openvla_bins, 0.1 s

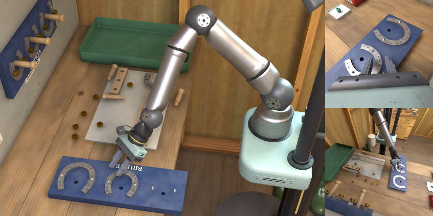R -161 210 1686, -56 80 23, -57 -56 60, 35. Base. Camera 1373, 0 -72 -69

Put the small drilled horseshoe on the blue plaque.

131 116 136 128 135 130 82 128 128 128
